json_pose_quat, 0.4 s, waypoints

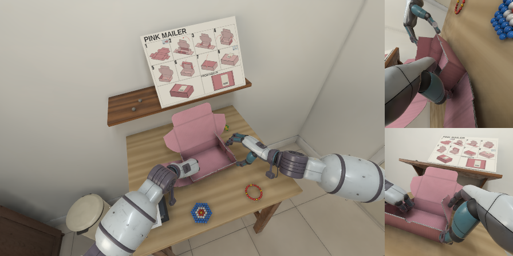R 706 -156 872, 44 45 -78, 86 4 51, 81, tips 21 7 153, 29 109 154, 6 108 154. L 763 74 803, 61 4 -79, -8 100 -1, 0, tips 17 -47 152, 25 -63 154, 6 -65 154. Base. Camera 293 122 1551, 68 -16 -71, -33 -94 -11
{"right": {"position": [0.706, -0.156, 0.872], "rotation": [0.023, 0.606, 0.722, 0.333], "gripper": 0.081, "thumb": [0.021, 0.007, 0.153], "index": [0.029, 0.109, 0.154], "middle": [0.006, 0.108, 0.154]}, "left": {"position": [0.763, 0.074, 0.803], "rotation": [0.321, -0.041, 0.946, 0.010], "gripper": 0.000, "thumb": [0.017, -0.047, 0.152], "index": [0.025, -0.063, 0.154], "middle": [0.006, -0.065, 0.154]}, "base": [0.000, 0.000, 0.000]}

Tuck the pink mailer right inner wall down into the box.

{"right": {"position": [0.727, -0.138, 0.863], "rotation": [0.058, 0.575, 0.756, 0.309], "gripper": 0.079, "thumb": [0.021, 0.009, 0.153], "index": [0.030, 0.108, 0.155]}, "left": {"position": [0.766, 0.076, 0.778], "rotation": [0.308, -0.039, 0.950, 0.015], "thumb": [0.025, -0.073, 0.142], "index": [0.028, -0.046, 0.146], "middle": [0.006, -0.058, 0.150]}}
